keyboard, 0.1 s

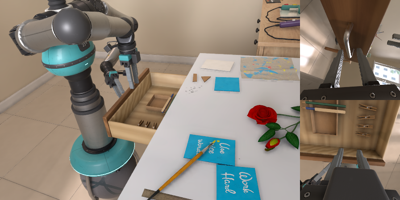R -119 461 825, 1 100 1, -39 1 -92, 32. L -208 588 953, 41 27 -87, 33 -93 -14, 32. Camera 642, -6 55 83, 99 12 0

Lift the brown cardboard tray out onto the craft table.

R> d4 f5 w2 k1 l1 L> d1 r8 w9 l2
